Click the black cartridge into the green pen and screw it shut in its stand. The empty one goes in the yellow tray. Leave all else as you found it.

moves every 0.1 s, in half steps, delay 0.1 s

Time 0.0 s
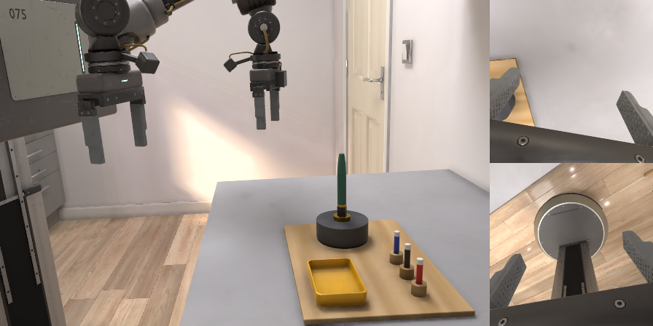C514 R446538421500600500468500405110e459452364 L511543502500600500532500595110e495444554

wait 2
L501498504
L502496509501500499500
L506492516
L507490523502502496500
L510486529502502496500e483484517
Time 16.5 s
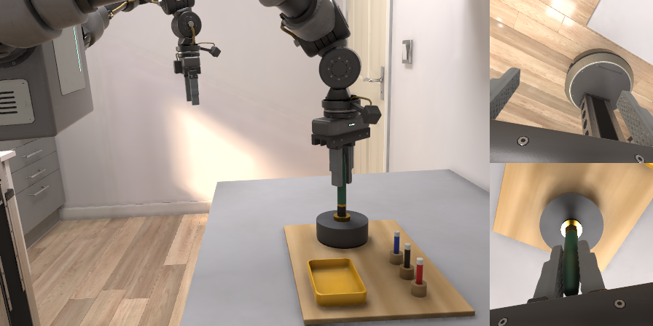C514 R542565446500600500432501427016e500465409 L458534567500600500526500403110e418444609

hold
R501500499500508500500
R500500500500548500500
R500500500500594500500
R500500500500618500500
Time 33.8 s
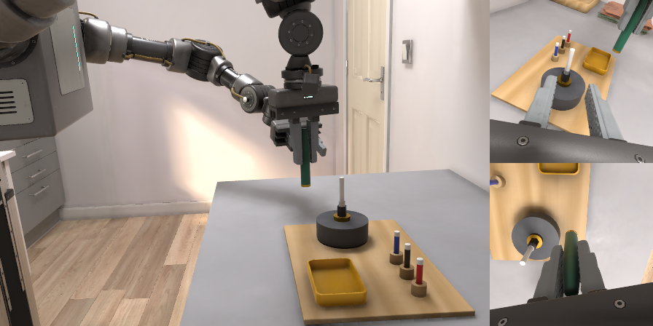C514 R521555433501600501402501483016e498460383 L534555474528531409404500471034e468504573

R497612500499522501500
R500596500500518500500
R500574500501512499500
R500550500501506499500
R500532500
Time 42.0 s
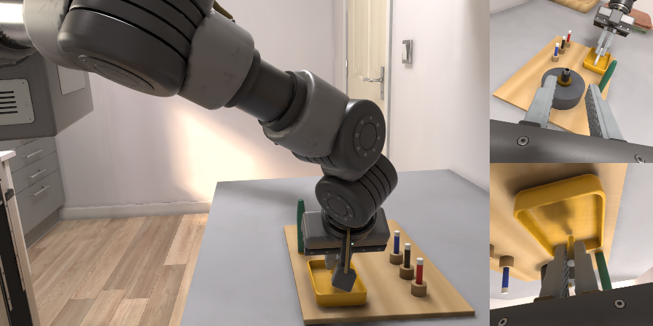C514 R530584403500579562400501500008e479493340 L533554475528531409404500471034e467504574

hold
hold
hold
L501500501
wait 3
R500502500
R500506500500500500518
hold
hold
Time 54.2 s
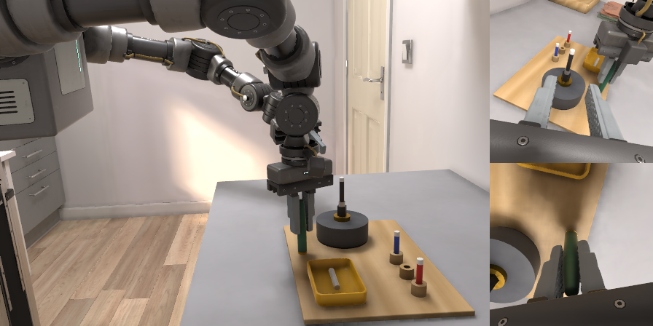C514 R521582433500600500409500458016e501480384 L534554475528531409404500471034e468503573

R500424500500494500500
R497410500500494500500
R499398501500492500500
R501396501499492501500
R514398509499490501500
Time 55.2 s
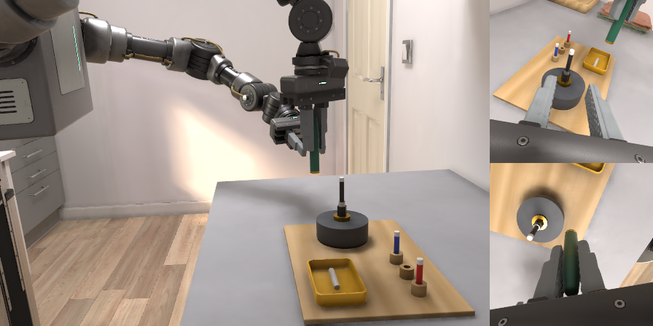C514 R532544440499600500418500443016e498456396 L533554475528531409404500471034e468503573

R553520536500490497500
R527528516500494497500
R510524502
hold
R500502500
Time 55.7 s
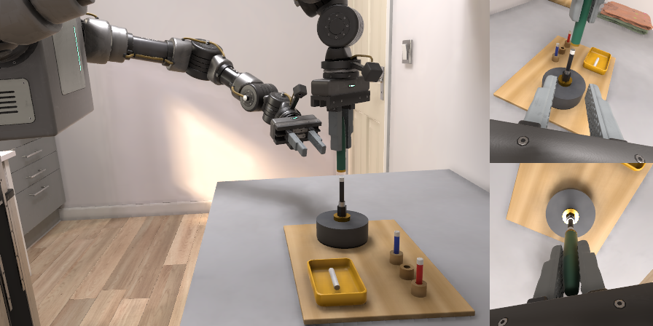C514 R542548446500600500421500439016e499460405 L534554475528531409404500471034e468503573

R499500501500498500500
hold
hold
R499512499
R500528500500498500500
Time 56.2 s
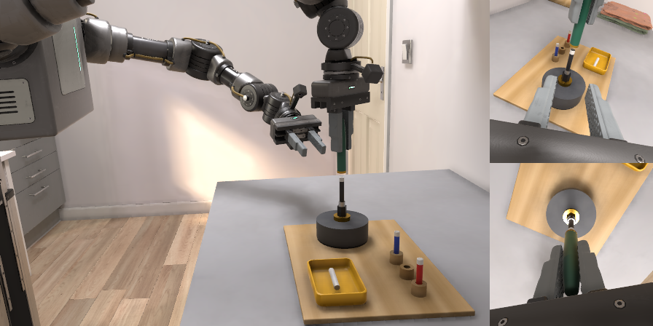C514 R542548447500600500422500438016e499460405 L534554475528531409404500471034e468503573

R500542500500484500500
R500548500500468500500
R500546500500462500500
R499538501500468500500
R500528500500480500500
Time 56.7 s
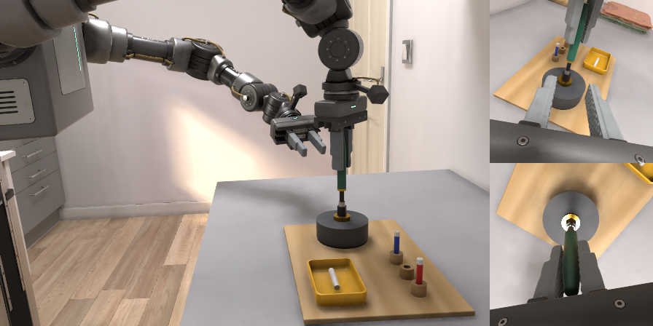C514 R542559446499600500436500423016e501466407 L534554475528531409404500471034e468503573

R500518500
R500512500
R500508500
R500506500
R500504500
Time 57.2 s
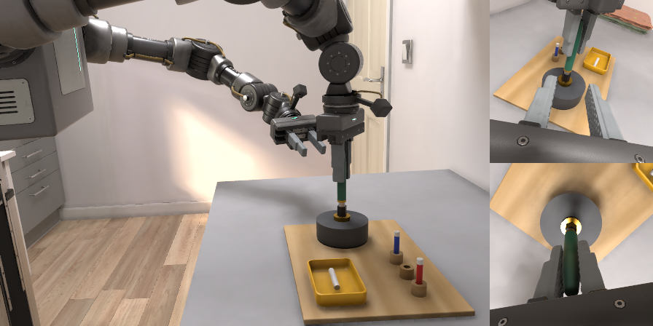C514 R542563447499600500441500419016e501468407 L534554475528531409404500471034e468503573

R500506500
R500508500
hold
hold
R500502500501550499500
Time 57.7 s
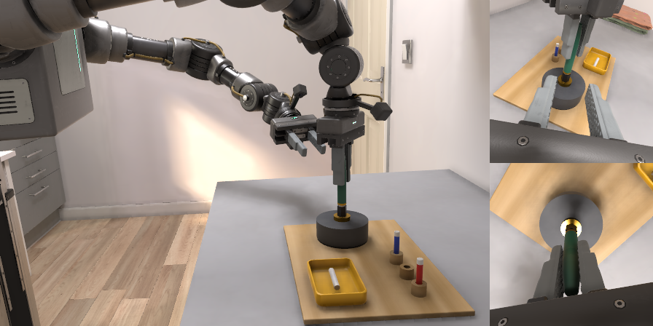C514 R542564447500600500441500419016e501469408 L534554475528531409404500471034e468503573

R500502500500600500500
R500502500500624500500
R500502500500626500500
R500502500500626500500e502518490
R499502499500628500500e502512496
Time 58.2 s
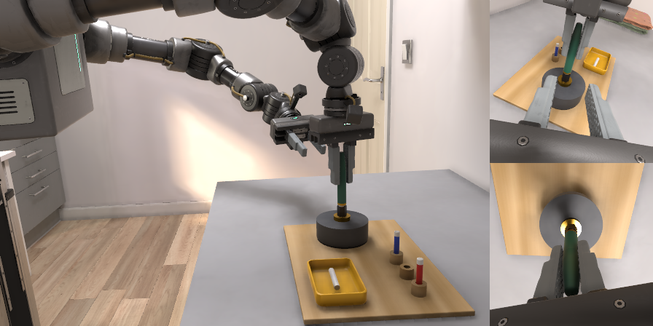C514 R542564447500600500400500494016e502475406 L534554475528531409404500471034e468503573

R499502499500628500500e500502497
R499502499500626500500e500500500
R499502501500624500500e500502500
R499502501500624500500e500502500
R499502499500626500500e500500503
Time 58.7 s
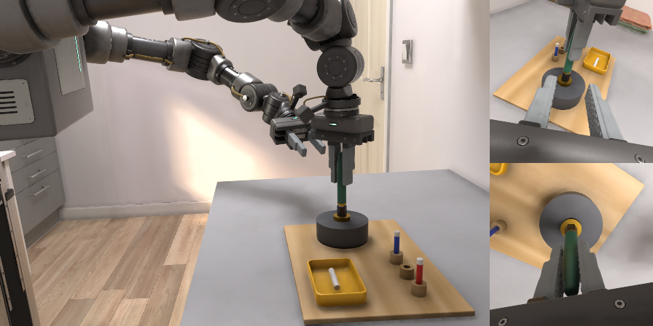C514 R542564447500600500451500587016e502475405 L534554475528531409404500471034e468503573

R499502499500628500500e500500503
R500502500501626501500e500502503
R499502501500626503500e500502503
R499502501500626503500e500500503
R499502501500624500500e500500500
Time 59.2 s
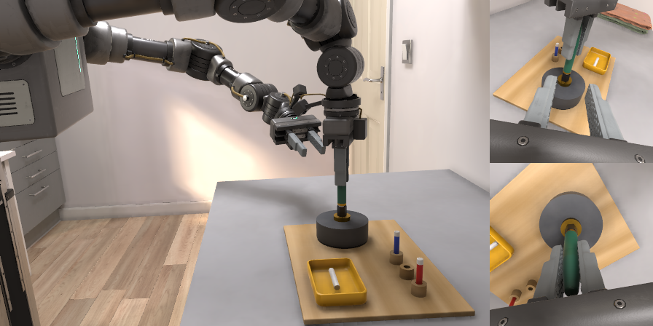C514 R542564446500600500557500582016e502475405 L534554475528531409404500471034e468503574

R497502500500628500500e500502500
R499502501501626501500e500500500
R500502500501624501500e500500500
R499502501501628501500e501506499
R499502501501626501500e500502500
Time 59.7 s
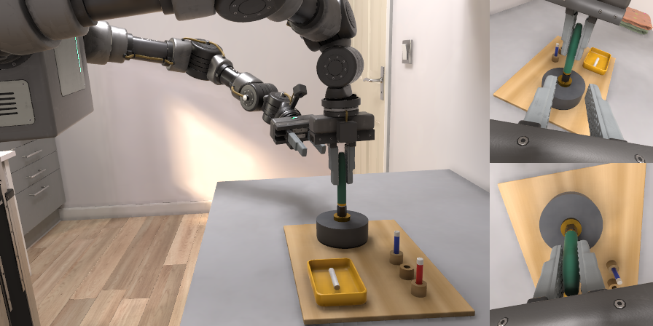C514 R542564446501600500599499485016e502475405 L534554475528531409404500471034e468503573

R499502501501626501500e500498503
R499502501501626501500e500502500
R499502501500628500500e501506499
R500502500501626501500
R500502500501618501512e502518496
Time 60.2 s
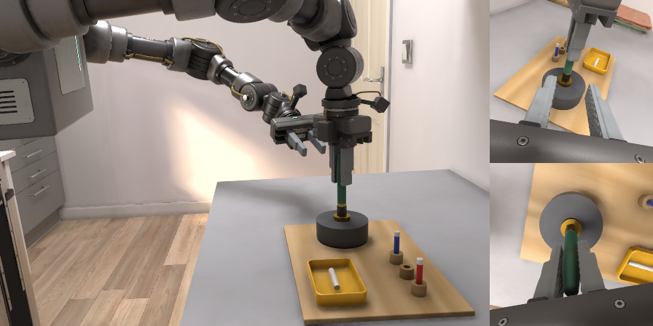C514 R542564446501600499530499405016e502476405 L534554475528531409404500471034e468503573

R500502500501578501500
hold
hold
R500498500501492499500
R500500500501452499500
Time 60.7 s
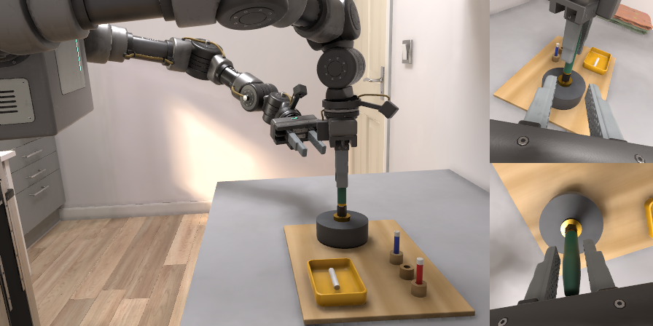C514 R542565447500600500486500401028e502478405 L534554475528531409404500471034e468503573

R500500500500406500500
R500500500500382500500
R500498500500376500500e497470508
R500498500500376500500
R497498500500378500500
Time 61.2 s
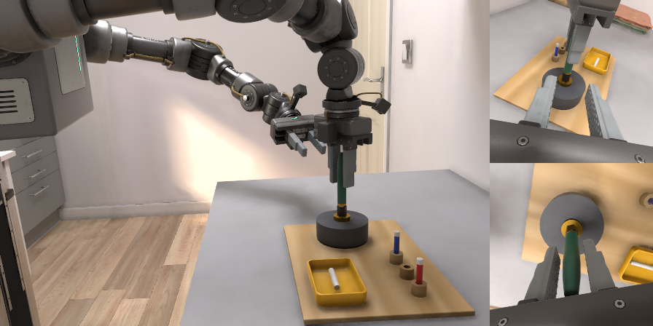C514 R542565446500600500566500425028e502472406 L534554475528531409404500471034e468503573

R497500500500376500500
R500500500500376500500
R500500500500376500500e498492504
R500498500500376500500e500502497
R500500500501376499500e500500497
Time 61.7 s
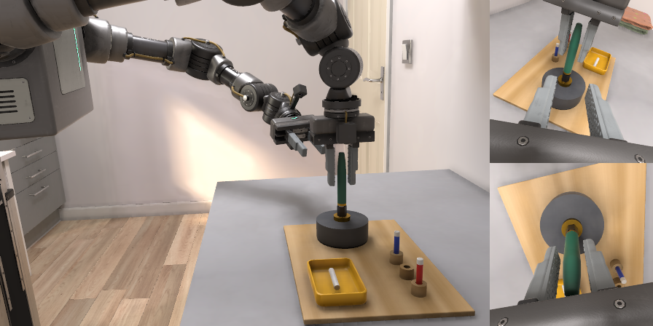C514 R542565447499600500597501524028e501469408 L534554475528531409404500471034e468503573

R501500499501376499500e500498500
R500500500500378500500e500502500
R500498500500378500500e500502500
R500500500500378500500e500500500
R500500500500376500500e500500500
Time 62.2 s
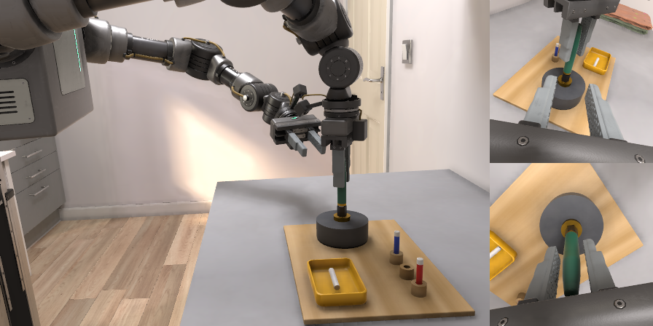C514 R542565447500600500523500597028e501469408 L534554475528531409404500471034e468503573

R500500500500376500500e500500500
R500500500500376500500e499496499
R500498500501378499500e500500497
R499500501500376500500e500502497
R499500499500376500500e500500497
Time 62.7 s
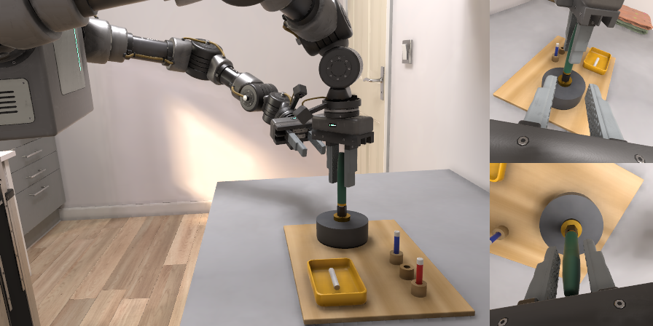C514 R542565447500600500424500565028e501469408 L534554475528531409404500471034e468503573

R500500500500386500472e500500500
R500500500500426500500
R500500500500468500500
hold
R500498500500508500500
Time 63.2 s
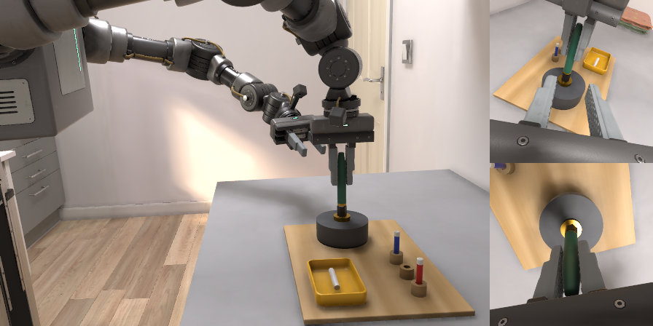C514 R542565447500600500400500503016e501469408 L534554475528531409404500471034e468503573

R500500500500550500500
R500500500500594500500
R500500500500618500500
R499500499500624500500
R499500499500622500500
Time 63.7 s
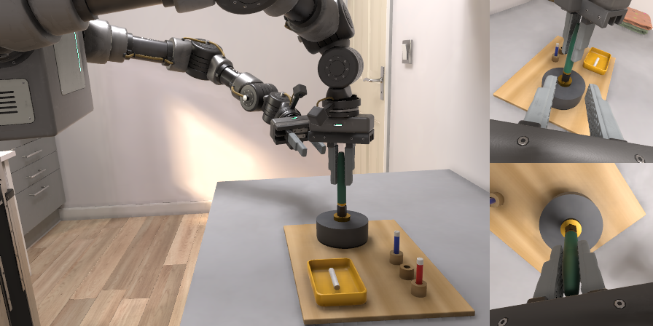C514 R542565447500600500423500564016e502474406 L534554475528531409404500471034e468503573

R499500499500624500500e502514496
R499500499500626500500e500500500
R499500501500624500500e500496503
R499500501499624501500e500500503
R499500501499624501500e500500503
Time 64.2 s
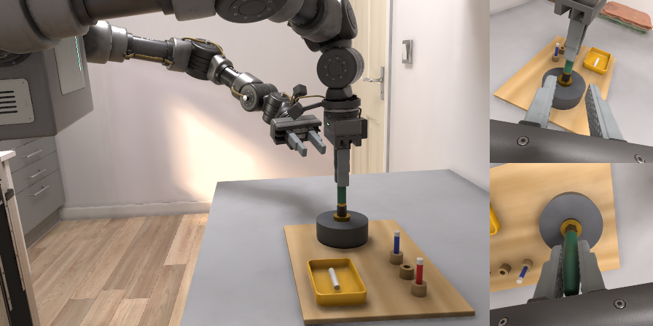C514 R542565446500600500521500598016e502475405 L534554475528531409404500471034e468503573

R497500500500624500500e500502500
R497500500500624500500e500500500
R499500499501626501500e500500500
R500500500501624501500e500500503
R499500501501626501500e500502500
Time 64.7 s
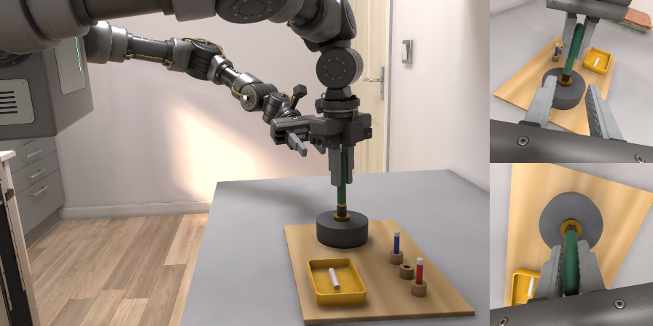C514 R542565446500600500597500525016e502475405 L534554475528531409404500471034e468503573

R499500501500622500500e500502503
R499500501500624500500e500500500
R499500501501624501500e500500500
R500500500501622501500e500500500
R499500501501624501500e500498500
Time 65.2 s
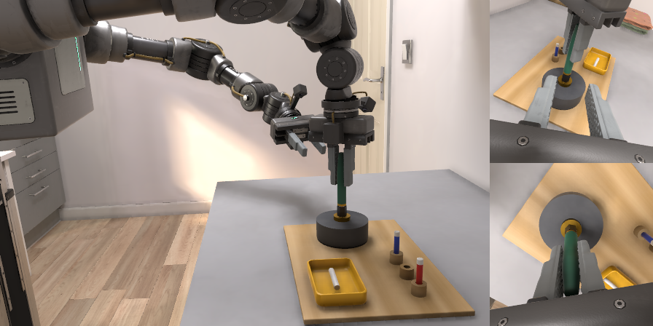C514 R542565446500600500567500426016e502475405 L534554475528531409404500471034e468503573

R499500501500624500500
R499500501500618500512
R500500500501574501500
R499500499501530501500
hold
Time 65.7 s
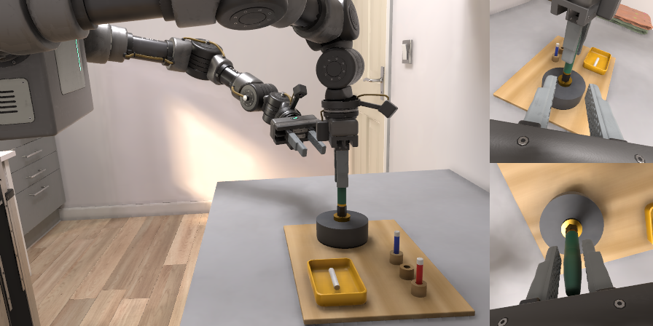C514 R542565447500600500486499401028e502478405 L534554475528531409404500471034e468503573

R500498500
hold
hold
hold
R500500500501452499500e499482499
R500500500501404499500
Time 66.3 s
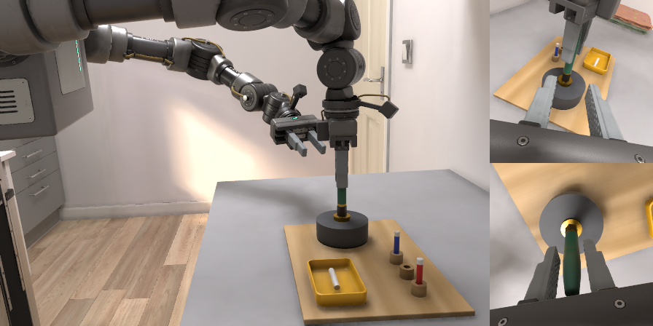C514 R542565447500600500488500401028e502477405 L534554475528531409404500471034e468503573

R499498499500378500500
R499498499500376500500
R500500500500376500500e497472511
R500500500500378500500
R499500501500376500500
